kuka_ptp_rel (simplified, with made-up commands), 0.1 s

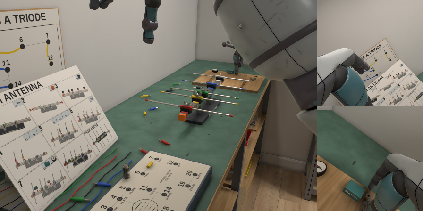R joints 68 71 -66 78 40 -77 102, 651 -770 36, 1 -4 -100, 8 -100 4, 18, tips 21 31 154, 23 83 155, 9 55 93. L joints 34 58 28 114 69 -78 1, 625 548 452, 42 -7 -91, -89 16 -42, 119, tips 21 14 152, 30 -130 154, 6 -130 154. Torso joints 509. Base. Camera 286 1056 498, 42 -83 -37, -89 -45 0

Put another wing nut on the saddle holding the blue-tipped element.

R: GRIP(1.9)
R: SET_thumb({thumb_x 0.0, thumb_y 3.7, thumb_z -1.0})
R: SET_index({index_x 0.0, index_y -4.9, index_z -0.7})
